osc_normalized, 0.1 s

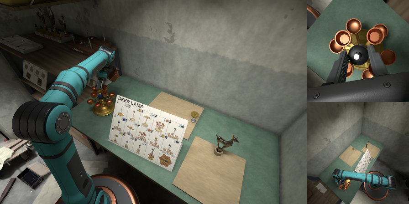R 617 164 215, -25 34 -91, 80 60 0, 36. Camera -76 -372 805, 72 16 -67, 24 -97 2

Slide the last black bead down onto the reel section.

[0.003, -0.004, 0.003, 0.000, 0.000, 0.000, 0.14]
